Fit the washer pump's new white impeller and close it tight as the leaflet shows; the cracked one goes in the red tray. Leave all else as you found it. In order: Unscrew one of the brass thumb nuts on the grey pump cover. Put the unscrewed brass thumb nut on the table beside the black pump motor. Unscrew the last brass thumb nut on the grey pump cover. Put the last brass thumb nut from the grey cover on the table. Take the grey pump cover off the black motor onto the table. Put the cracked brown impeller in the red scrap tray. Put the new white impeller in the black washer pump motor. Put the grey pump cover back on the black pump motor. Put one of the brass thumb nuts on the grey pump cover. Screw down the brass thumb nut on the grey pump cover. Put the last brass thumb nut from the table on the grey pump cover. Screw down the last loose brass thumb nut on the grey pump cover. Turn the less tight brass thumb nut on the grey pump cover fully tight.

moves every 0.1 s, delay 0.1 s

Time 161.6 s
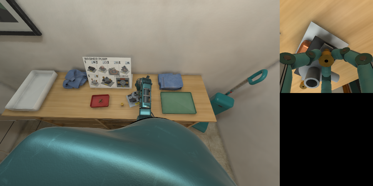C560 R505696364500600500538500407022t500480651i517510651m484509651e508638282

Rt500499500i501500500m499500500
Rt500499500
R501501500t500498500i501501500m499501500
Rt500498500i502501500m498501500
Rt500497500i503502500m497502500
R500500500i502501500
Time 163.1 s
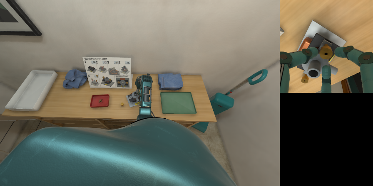C560 R505690364500600500538500408037t500473652i523513653m477513652e508637282

R500500500
hold
hold
hold
R500500500500480500500t500505500i495497500m505497500
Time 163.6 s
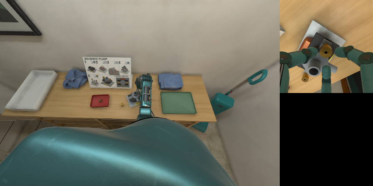C560 R505688364500600499538499408037t500473652i523513653m477513652e508637282

R500500500500461500500t500510500i490494500m510494500
R500500501500453500500t500511500i489494500m510494500
R501500501500452500500t500501500i497499499m502499499
R500500501500452501500t500506498i491495496m508495496
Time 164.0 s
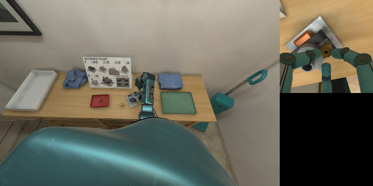C560 R505689364501600500575499434020t500481652i516509653m484509653e511635287

R500499500500452501500t500504500i498499500m503498500
R500499500499452501500t500504499i495497498m505497498
R500500500499455500500t500507497i490494495m509495495
R500502501500472500500t500499501i501501501m499501501
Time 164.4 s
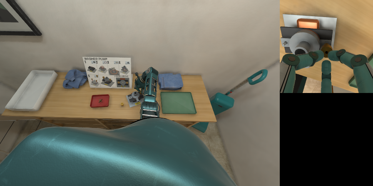C560 R505689364500600500600500499010t500486652i511506651m489506651e514626298

R500506500500490500500t500503499i497498499m503498499
R500511499t500497502i505503503m496502503
R500512500500504500500t500501500i498499500m501499500
R501509501500522500500t500506498i493496496m507496496
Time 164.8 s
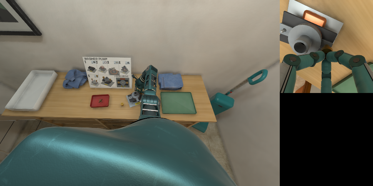C560 R505691364500600500597500524004t500488651i508505650m492505650e514621303

R501507500500543500500t500507497i490494494m509495494
R502507500500554499500i492496495m508495495
R503506501500556499500t500495503i506503503m495503503
R503506500500556499500t500493504
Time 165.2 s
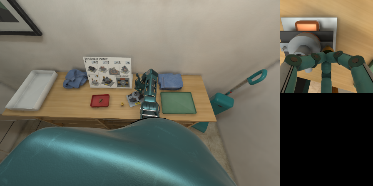C560 R505692365500600500599500483000t500491649i506503649m493504649e513629296

R502506500500556499500t500493505
R502507499500556499500t500493505
R501506500501552499500t500492504i504503502m496502502
R501501500501533499500t500492504i504502502m496502502
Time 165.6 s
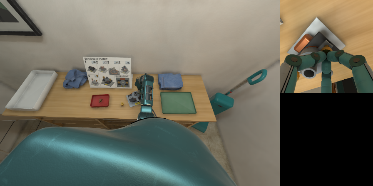C560 R505692365500600499556499417004t500490651i509505651m491505651e509637285

R502495500500510500500t500491504i504502502
R502495501499481500500
R501497501500458500500t500499500i499500500m501500500
R500499500500447500500t500504498
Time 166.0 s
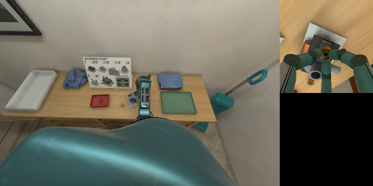C560 R505690364500600499532499405016t500482655i513507653m487507653e508637282

R500499500500445500500t500505497
R500499501500445501500t500504498
R500500501500446501500
R501500501500446501500
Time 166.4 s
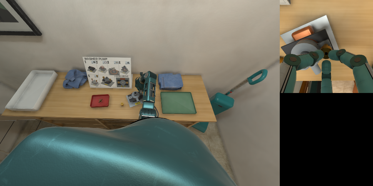C560 R505690364501600500590499456011t500486652i512507653m488507653e512632291

R501500501500449500500
R500505500499468500500
R499511499499492500500
R500509500500520500500
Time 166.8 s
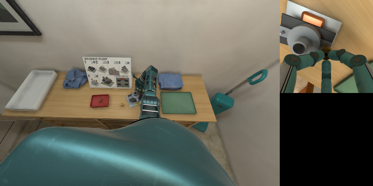C560 R505691364501600500598499522010t500487652i512507653m488507653e514622303

R500509499500543500500
R500509499500554500500
R500509500500556500500
R500508500500556500500i502501501
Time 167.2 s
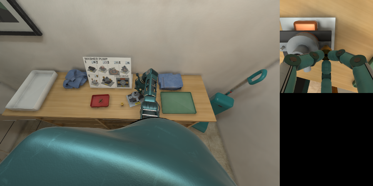C560 R505692365501600500596499473010t500486653i510506652m488507652e513629296

R500508499500556500500
R500508499501556500500i503502501
R500507500501552500500
R500501500501534500500i503502502
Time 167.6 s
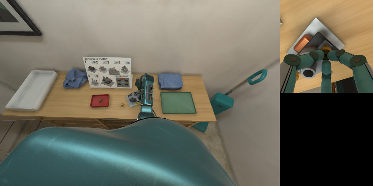C560 R505692365500600499547499412010t500486653i510506652m488507652e509636285

R501496500501510499500t500502500m500500502
R501495501501481499500i503502502
R501496500500458500500i501501500m500500501
R500498500500447501500t500499500i499499499m500500499
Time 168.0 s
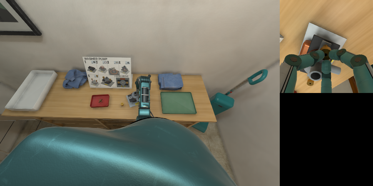C560 R505691363501600499532499405011t500487653i513507653m488507653e508638281

R500499501500445501500t500499500
R500499502500445501500
R500499502500445501500
R500500501500446501500
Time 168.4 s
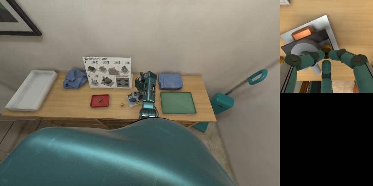C560 R505690364501600499590499456011t500487653i512507652m488507652e512632291

R501501500500449501500
R500506500500468500500
R500510500500492500500
R500509500500521500500
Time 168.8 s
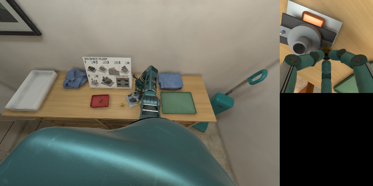C560 R505691364500600500598500522011t500487653i512507652m488507652e514622303

R500509499500543500500
R500508499499553500500m500500501
R500508499499556500500
R500508499500557500500i501501502
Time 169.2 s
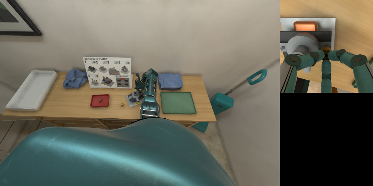C560 R505692365501600500597499474010t500486653i511506651m489507651e513629296

R500508499501556500500m499500502
R500508499501556500500
R500508499500552500500i502501502
R500508500501534500500
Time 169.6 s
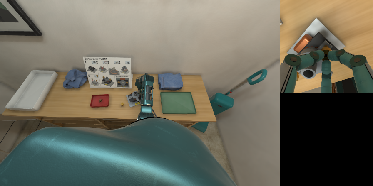C560 R505692365500600499548499412009t500486653i510506652m489506652e509637285

Ri503502502
R500508500500503500500
hold
Ri504502502
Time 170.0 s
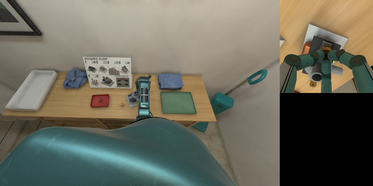C560 R505692365500600500520500402009t500486653i510506652m489506652e507638283

R500507500m498501502
R500502500
R501496500500497500500i504503502
R501495500500478500500
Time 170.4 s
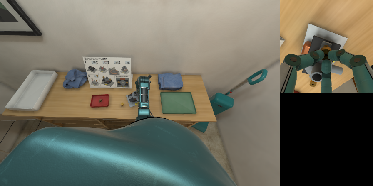C560 R505691364500600499520499402010t500486653i512507653m489506653e507638282

R500497500500458500500i501501500
R500498500500448500500i498499499m501500499
R501499500500446501500
R501499501500445501500i498499499
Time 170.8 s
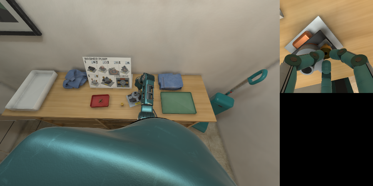C560 R505690364501600499573498431012t500486653i513508653m488507653e510636286

R500500502500445501500
R500500502500445501500
R500501501500449501500
R500506500500468501500
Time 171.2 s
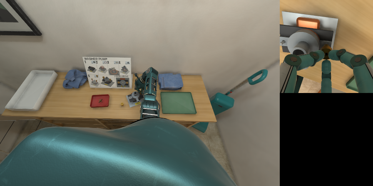C560 R505690364501600500600499505011t500486653i512507653m488507653e514627298

R500511499500492500500
R500509500500521499500
R500509499499543499500
R500509499499554500500
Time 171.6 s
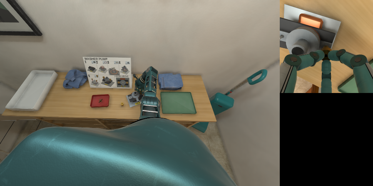C560 R505692365501600500599499511010t500486653i511506652m489506652e514623303

R500508499500556501500
R500508499501556500500m499501501
R500508499500556500500
R500508499500557500500i502501502
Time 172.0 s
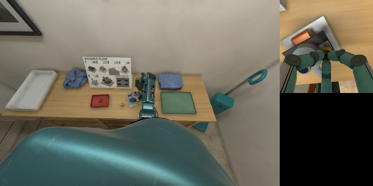C560 R505692365501600499572499430009t500486653i511506652m489506652e511634289

R500507499501553500500m498501502
R500501499501533500500
R500496499501509500500i503502502
R500495500500481500500
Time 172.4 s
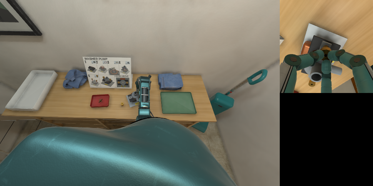C560 R505691364500600499521499402010t500486653i511506653m489507653e508638282

R501496500500459500500i501501500
R501498500500448500500i499500499m500500499
R500499500501445500500m501500499
R500499502500445501500
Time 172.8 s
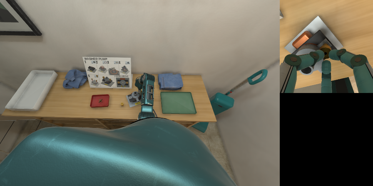C560 R505690364501600499572499431011t500486653i512507653m488507653e510636285

R500500502500445501500
R501500502500445501500
R500501501500449500500
R500505500499468500500
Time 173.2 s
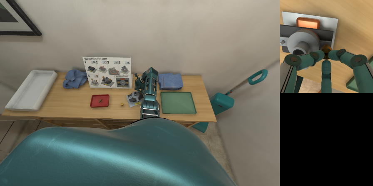C560 R505691364501600500600499495011t500486653i512507652m488507653e514627298

R500511499499492500500
R500509500500521500500
R500509499500543500500
R500508499500554500500
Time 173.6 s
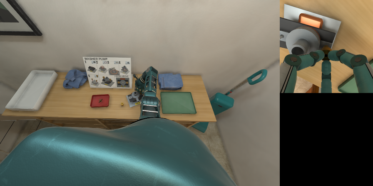C560 R505692365501600500600499503010t500486653i511506652m488507652e514623303

R500508499500556500500m500500501
R500508499500556500500i501501502
R500508499500556500500m500500502
R501508499500556500500i502501502
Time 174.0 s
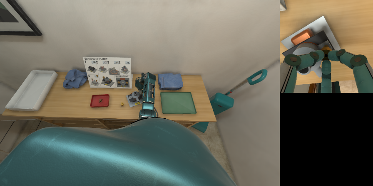C560 R505692365501600499578499438010t500486653i511506652m489507652e511634289

R500507499501553500500
R500502500501534500500
R501496500501509500500i503502502
R501495500500480500500t500502499m498501501
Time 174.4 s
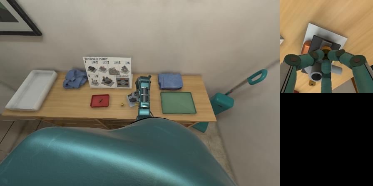C560 R505691364500600499521499402010t500485653i511506653m489506653e508638282

R501497500500458500500t500501499i501500500
R500498500501448500500i499500499m500500499
R500499501501446500500
R500499502500445500500
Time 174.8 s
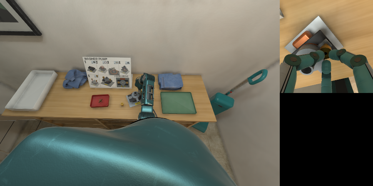C560 R505690363501600499565499424011t500487652i512507653m488507653e510636285

R501500502500445501500
R501500501500446501500
R500501501499449501500
R499505500499468500500
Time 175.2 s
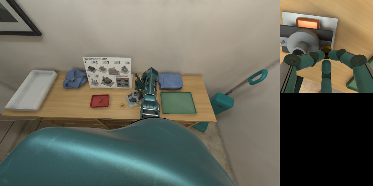C560 R505691364501600500600499504010t500487652i512507653m489507652e514627297

R500510500500492500500
R500510499500520500500
R500509499500543500500
R500509499500554500500t500500501m500500501
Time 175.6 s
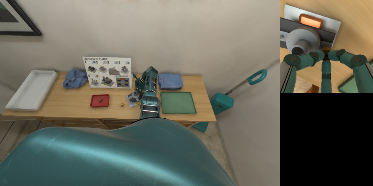C560 R505692365500600500599500512010t500487652i511506652m488507652e514623303

R500508499500556500500
R500508499500556500500
R500508499500556500500
R500508499500556500500i502501502
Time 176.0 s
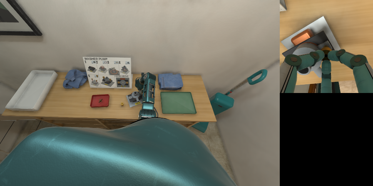C560 R505692365501600499572499430009t500486653i511506652m489506652e511634289

R500508499501553500500m499501502
R500508499501534500500t500500499
Ri503502502
R501508500500503500500
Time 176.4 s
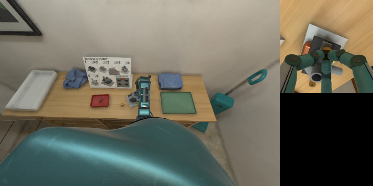C560 R505692365500600500521500402009t500486653i510506652m489506652e507638282

hold
R501507500m498501502
R501502499i504502502
R501496499500497500500
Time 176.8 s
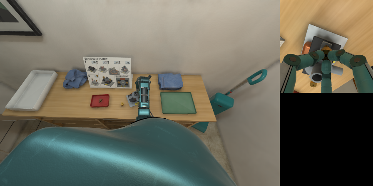C560 R505692365500600500520500402009t500486652i511506652m489506652e507638282

R501495500500478500500
R500497500500458500500i501500500
R500498500500448500500i498499499m500500499
R500499500500446501500m501500499
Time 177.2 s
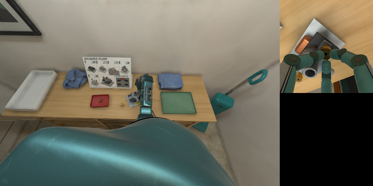C560 R505691364501600499557499418013t500486652i514508654m487507654e509637283

R501499502500445501500
R501500502500445501500
R500500502500445500500
R500501501500449500500
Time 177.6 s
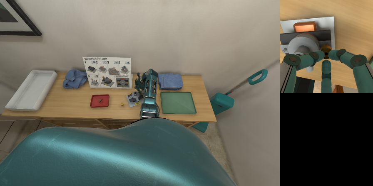C560 R505691364501600500599499485011t500486652i512507653m488507653e513630294

R500506500500468501500
R500511499499492501500
R500509499500521500500
R500509499500543499500
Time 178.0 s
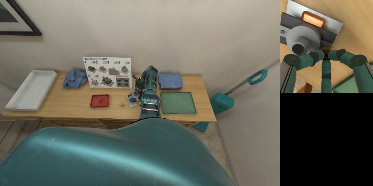C560 R505692365500600500598500519010t500486652i511506652m488507652e514621305

R500509499499554500500
R500509499499556500500t500500501
R500509499500556500500
R500508498500556500500
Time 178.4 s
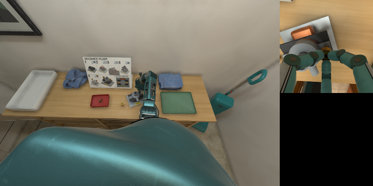C560 R505692365501600499584499446010t500486653i511506652m489507652e512631293

R500508498501557500500i502501501
R500507499501553500500
R500501500501533500500i502501502
R500496500500509500500t500501499i503502502m499501502
